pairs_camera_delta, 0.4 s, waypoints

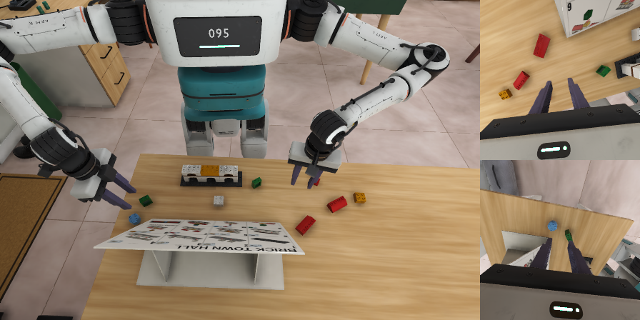R -333 114 683, 19 55 81, 1 -83 56, 41. L 197 71 730, -1 56 83, -97 -21 14, 41. Base. Camera 741, 1 -56 -83

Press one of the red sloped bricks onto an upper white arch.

R: position x=+0 y=+0 z=+0 | L: position x=+88 y=+27 z=-2 rotation rx=+0.3 ry=-16.6 rz=-23.9 | base forward=+0 left=+0 turn_left=+0.0
